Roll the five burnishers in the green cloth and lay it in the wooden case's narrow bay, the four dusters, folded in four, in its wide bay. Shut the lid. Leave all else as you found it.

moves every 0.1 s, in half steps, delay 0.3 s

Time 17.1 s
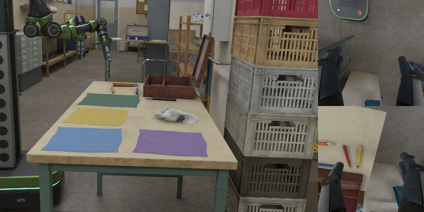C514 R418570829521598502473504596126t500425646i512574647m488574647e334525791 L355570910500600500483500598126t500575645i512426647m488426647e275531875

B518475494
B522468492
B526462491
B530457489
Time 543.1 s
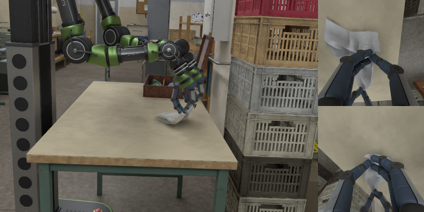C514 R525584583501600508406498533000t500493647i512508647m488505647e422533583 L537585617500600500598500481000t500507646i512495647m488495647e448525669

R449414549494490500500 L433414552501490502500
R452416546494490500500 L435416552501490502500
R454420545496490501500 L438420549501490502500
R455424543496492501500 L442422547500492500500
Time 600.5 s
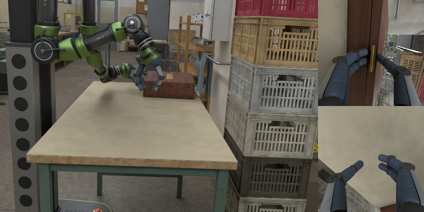C514 R492565574500600500409500542034t500474645i512525647m488525646e394535583 L479589777590533528535406498019t500521646i512484646m488485647e413535694

Lt500493498
L499502498
hold
Lt500500499i500497500m500497500
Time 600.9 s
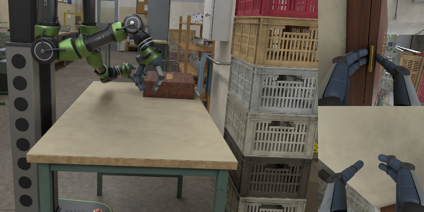C514 R492565574500600500409500543034t500474645i512525647m488525646e394535583 L479588777590533528535406498015t500516645i512484646m488485647e413535694

L499502498t500501500
L495502498t500505500i500495500m500495500
L491500499t500506501
L487496498t500508501i500495500m500495500
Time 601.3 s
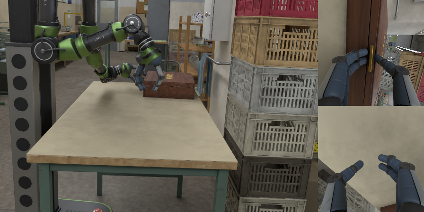C514 R492565574500600500409500542034t500474645i512525647m488525646e394535583 L479588777590533528535406498015t500515644i512483646m488483647e413535694

L480494496t500507501i500497500
L470492493t500506500i500496500m500496500
L463492491m500497500
L458490489t500504500i500496500m500496500
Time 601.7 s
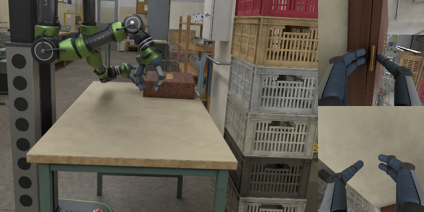C514 R492565574500600500409500543034t500474645i512525647m488525646e394535583 L477588777590533528535406498028t500523645i512478646m488478647e412535693

L458488489
L460484488t500503500i500496500m500496500
L464478487499498503500
L466464488498496507500t500503500i500496500m500496500
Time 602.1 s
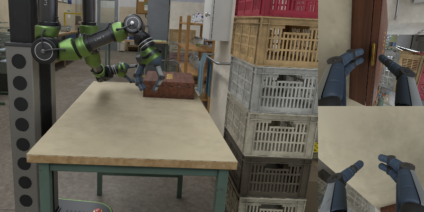C514 R492565574500600500409500543034t500474645i512525647m488525646e394535583 L472587776590533528535406498036t500528645i512474646m488474647e412535690

L468450486499494511500
L468436486500492517500t500503500i500497500m500497500
L469424483499490522500
L469414483498488524500t500503500i500497500m500497500
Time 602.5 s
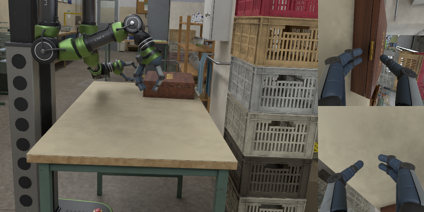C514 R492565574500600500409500543034t500474645i512525647m488525646e394535583 L466582774589536529538408499043t500530645i512470646m488470647e413535684

L471408483498486526500
L473406484499486528500t500504500i500497500m500497500
L476404485497486528500
L478406486497486528500t500504500i500496500m500496500
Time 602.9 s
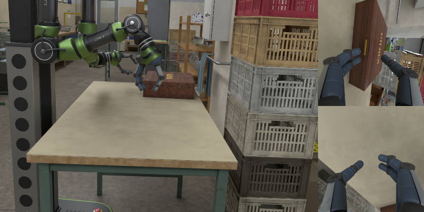C514 R492565574500600500409500543034t500474645i512525647m488525646e394535583 L461570772581548534550413503048t500533645i512468646m488468647e414532671

L481412488498486526500i500497500m500497500
L483420489500488523500t500503500i500496500m500496500
L488430489499490522500
L489448493499492515500
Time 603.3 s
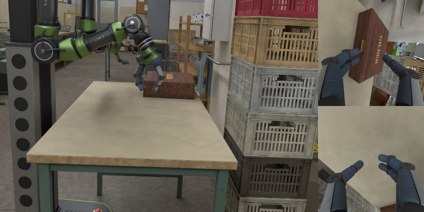C514 R492565574500600500409500543034t500474645i512525647m488525646e394535583 L457556769569561539563423508055t500537645i512464646m488464647e415530661

L494468496
L496486499
hold
hold
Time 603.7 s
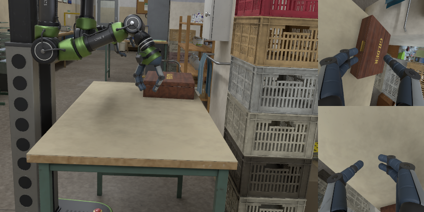C514 R492565574500600500409500543034t500474645i512525647m488525646e394535583 L456547768561567542570429512059t500539645i512462646m488462647e415528657

hold
hold
L498500501501500502500
L498502501
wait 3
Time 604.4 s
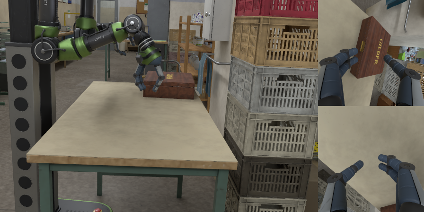C514 R492565574500600500409500543034t500474645i512525647m488525646e394535583 L456546768560568542570430512060t500539645i512462646m488462647e415528657

hold
hold
hold
hold
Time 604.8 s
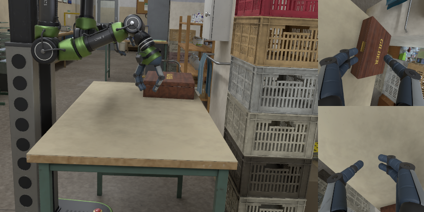C514 R492565574500600500409500543034t500474645i512525647m488525646e394535583 L456546768560568542571430512060t500539645i512462646m488462647e415528657

hold
hold
hold
hold
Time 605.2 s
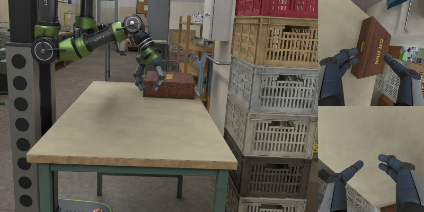C514 R492565574500600500409500543034t500474645i512525647m488525646e394535583 L456546768560568542571430512060t500539645i512462646m488462647e415528657

done
